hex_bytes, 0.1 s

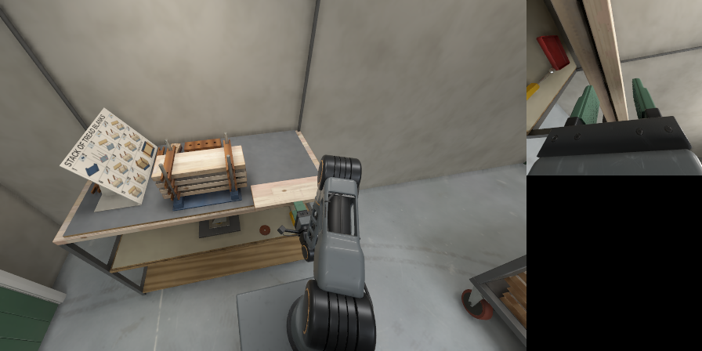R 148 704 487, -20 0 98, 0 -100 0, 54. Base. Head -12 46. Camera 727, 0 72 70, 100 0 0

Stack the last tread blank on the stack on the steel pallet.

8057FD8358008008006D6800800800800800
